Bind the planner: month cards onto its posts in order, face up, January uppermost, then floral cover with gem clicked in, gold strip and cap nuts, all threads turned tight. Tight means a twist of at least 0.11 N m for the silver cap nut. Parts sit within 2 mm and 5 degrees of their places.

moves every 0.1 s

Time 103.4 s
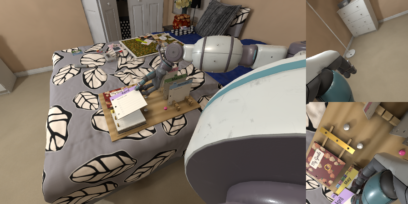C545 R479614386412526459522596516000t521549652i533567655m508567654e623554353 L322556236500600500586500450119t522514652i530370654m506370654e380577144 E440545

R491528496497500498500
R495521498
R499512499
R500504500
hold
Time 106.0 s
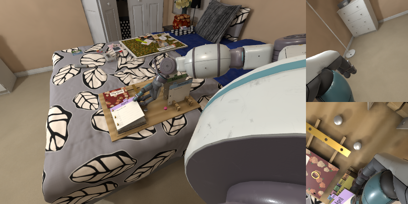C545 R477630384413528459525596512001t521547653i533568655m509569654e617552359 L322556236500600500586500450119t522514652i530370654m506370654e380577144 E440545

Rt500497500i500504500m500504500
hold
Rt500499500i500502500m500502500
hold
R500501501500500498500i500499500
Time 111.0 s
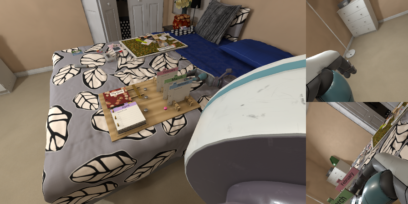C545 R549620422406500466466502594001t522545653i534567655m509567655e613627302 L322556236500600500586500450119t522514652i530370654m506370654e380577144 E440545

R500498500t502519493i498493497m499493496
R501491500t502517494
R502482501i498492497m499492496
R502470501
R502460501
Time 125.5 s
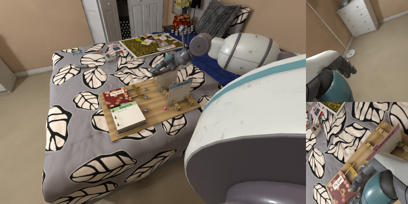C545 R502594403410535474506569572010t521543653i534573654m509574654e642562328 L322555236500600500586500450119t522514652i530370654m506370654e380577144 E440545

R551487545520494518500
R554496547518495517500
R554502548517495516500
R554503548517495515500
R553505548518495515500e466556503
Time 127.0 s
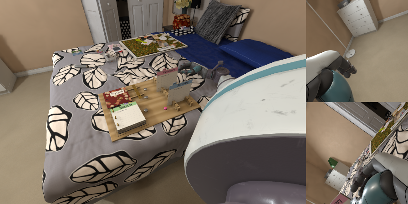C545 R545620443406500466466502594010t521543653i534573654m509574654e607620324 L322556236500600500586500450119t522514652i530370654m506370654e380577144 E440545

hold
hold
hold
R492500498499499500500
R484501495498499500500e501502497
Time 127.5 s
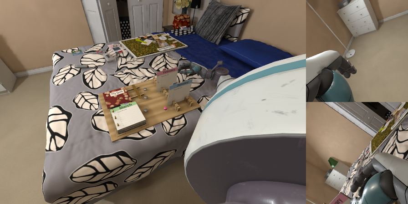C545 R544620443406500466466502594010t521543653i534573654m509574654e607620324 L322556236500600500586500450119t522514652i530370654m506370654e380577144 E440545

R482501493e501504494
R486500493t500501500i500499500m500498500e500504494
R491499495t500504500i500495500m500495500e499503496
Re500501498
Rt500504500i500495500m500495500
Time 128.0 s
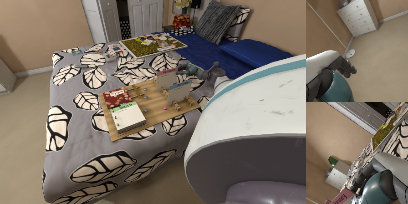C545 R538621440406500466466503594002t521546653i534569655m509569654e607622321 L322556236500600500586500450119t522514652i530370654m506370654e380577144 E440545

R499500500t500499500i500495500m500495500
Rt500501500i500499500m500500499
Rt501508497i499497498m500498498
Rt502516495i498496498m499496497
R501498500t502518494i498493497m499493497
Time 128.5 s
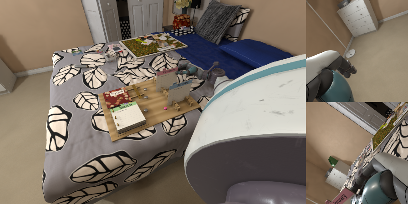C545 R538620440406500465466503594000t522548652i533567654m509567653e607622321 L322556236500600500586500450119t522514652i530370654m506370654e380577144 E440545

R501491501
R502482502i499492497m500492497
R502469502
R502459501
R500447500e516484504
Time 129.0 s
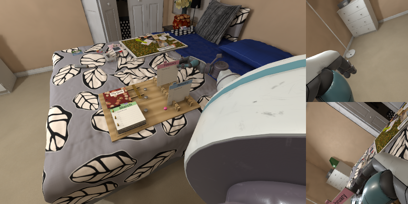C545 R539607441406500466466503594000t522548653i534567654m509567654e610619322 L322556236500600500586500450119t522514652i530370654m506370654e380577144 E440545

R498439498e518481505
R490433495e517480506
R483434491e516480505
R475439486497500499500
R470450481493501497500
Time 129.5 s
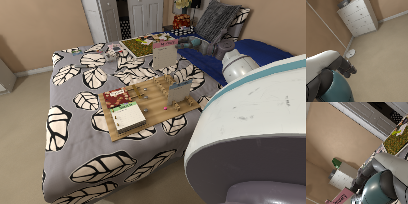C545 R531574436406501465466506594000t522548653i534567654m509567654e619608325 L322556236500600500586500450119t522514652i530370654m506370654e380577144 E440545

R469474475486502493500
R471500470480502489500
R473513468476502487500e537453492
R473515468476502486500e533447498
R472516468476502485500
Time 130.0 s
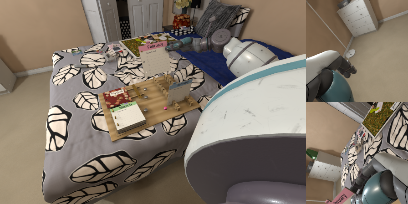C545 R518574423406507467473542587000t522548653i534567654m509567654e636587322 L322556236500600500586500450119t522514652i530370654m506370654e380577144 E440545

R472515468476502485500
R472515469475502485500
R472516469475502485500
R472515469476502485500e498458523
R472516469476502485500e493462526
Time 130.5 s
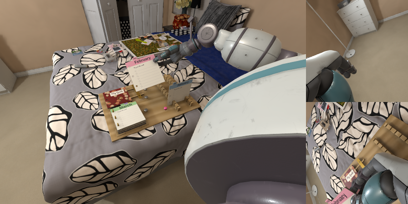C545 R503583406408517465492579561000t522548653i534566654m509567654e640564330 L322556236500600500586500450119t522514652i530370654m506370654e380577144 E440545

R471518469476502486500e486468530
R469524470476501486500e480474534
R467535473478501487500e477478535
R466547476481501488500e470482538
R468554480484501490500e469486536
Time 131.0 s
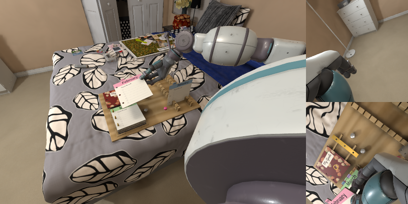C545 R485601390412523459515596522000t522548653i534566654m509567654e630551346 L322556236500600500586500450119t522514652i530370654m506370654e380577144 E440545

R471555485488501492500e469490533
R478549489492501494500e472493527
R485538492495500496500e478494520
R492528495497500498500e484494514
R496521498
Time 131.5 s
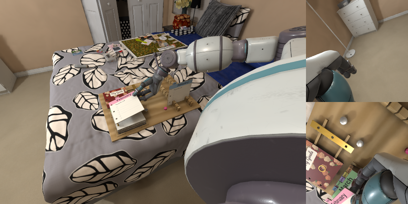C545 R477622385413525457523597510000t522548653i534566654m509567654e617546359 L322556236500600500586500450119t522514652i530370654m506370654e380577144 E440545

R499512500
hold
R500500500
hold
hold
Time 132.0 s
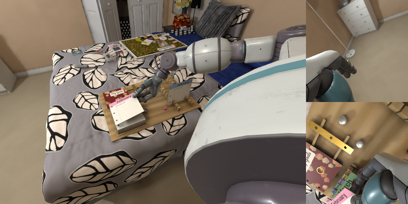C545 R476624385413525457523597510000t522548653i534566654m509567654e616546360 L322556236500600500586500450119t522514652i530370654m506370654e380577144 E440545

hold
R500501498500500499500i498493497m499492495
R501502496500499499500
R500504496
R500506499
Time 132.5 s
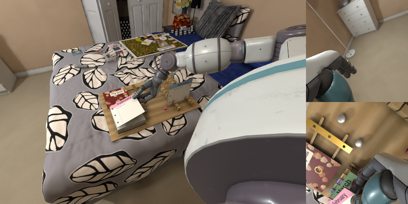C545 R476625384414526456524597511000t522548653i534566654m510566653e616546360 L322556236500600500586500450119t522514652i530370654m506370654e380577144 E440545

R500507500
R500507500
R500506500
R500506500
R500507500
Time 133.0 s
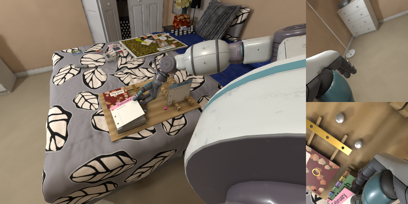C545 R476629384414526456523597511000t522548653i534566654m510566653e615546361 L322556236500600500586500450119t522514652i530370654m506370654e380577144 E440545

R500507500
hold
hold
R500500500
hold
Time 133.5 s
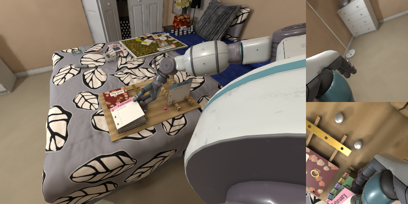C545 R476630384414526456523597511000t522548653i534566654m510566653e614546362 L322556236500600500586500450119t522514652i530370654m506370654e380577144 E440545

hold
hold
Rt501508497i499497499m499496498
Rt501500500i500499500m500499500
Rt500499500i500501500m500501500
hold
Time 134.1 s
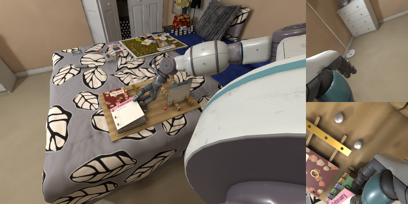C545 R476630384414526456524597511001t522546653i534568654m510568654e614546362 L322556236500600500586500450119t522514652i530370654m506370654e380577144 E440545

Rt500500499i500501500m500501500
Rt500499500i500502500m500501500
Rt500498500i500503500m500503500
Rt500498500m500503499
Rt500499500
Rm500500499
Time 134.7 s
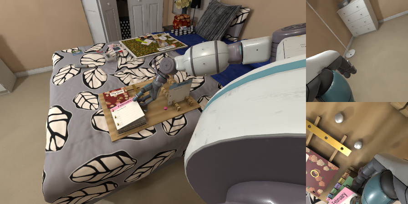C545 R476630384414526456524597511006t522544653i534571654m510571653e614546362 L322556236500600500586500450119t522514652i530370654m506370654e380577144 E440545

R500500500501500498500m500499500
R501500501503500494500
R502500501505501491500
R502501502506501489500
R503501503506501489500
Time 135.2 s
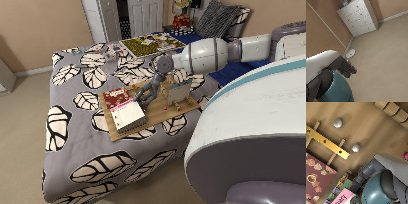C545 R477631385417538459534593516006t522544653i534571654m510571653e613545363 L322556236500600500586500450119t522514652i530370654m506370654e380577144 E440545

R505502504506501488500e496501503
R506501504506501489500
R507499503506500491500
R509488503508499496500
R510469503511497504500i500501500m500501501
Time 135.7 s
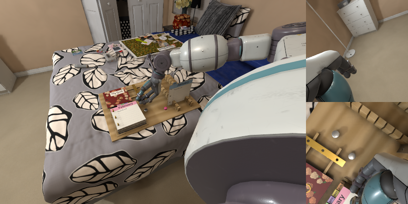C545 R481631387424554465548584526006t522544653i534571654m510570653e613545362 L322556236500600500586500450119t522514652i530370654m506370654e380577144 E440545

R515452505514496511500t500499500m500502501
R521443506517494515500i500502500e546514456
R529445507519493516500
R536452509520493517500m499501500
R541460512521493518500
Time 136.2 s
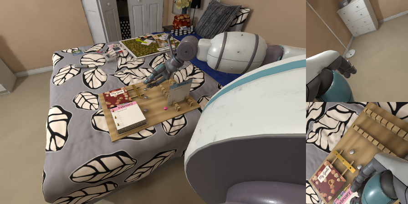C545 R495603391414544473522578558009t522543653i534573654m509573654e635554340 L322556236500600500586500450119t522514652i530370654m506370654e380577144 E440545

R545465513521493519500
R550471514521493519500t500499501m500501501
R557478516520493519500
R562488519520494518500
R566496521519494517500
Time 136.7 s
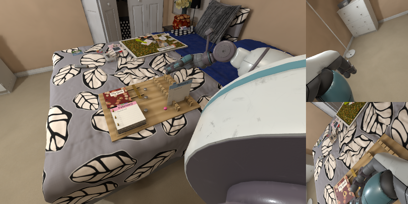C545 R522590400407526475493554584010t521542654i534573654m509574655e649575306 L322556236500600500586500450119t522514652i530370654m506370654e380577144 E440545

R567501522518494517500
R568503522517494516500
R567506521518494516500
R566509521518494516500
R555523518517494515500
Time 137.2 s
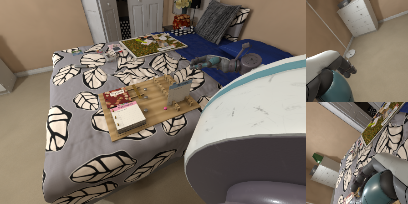C545 R556592410405508471473520594010t522542654i534573654m509574655e637607290 L322556236500600500586500450119t522514652i530370654m506370654e380577144 E440545

R538544513515495513500
R518557506512496511500
R503557501508497507500
R495546499505498504500
R495533499503498502500
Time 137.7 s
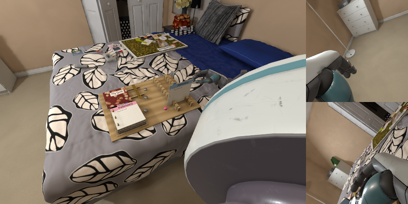C545 R562617412406500467467500594010t522542654i534573654m509574655e618626292 L322556236500600500586500450119t522514652i530370654m506370654e380577144 E440545

R497519499
R499507500
hold
R500500500
R500500500500500500500
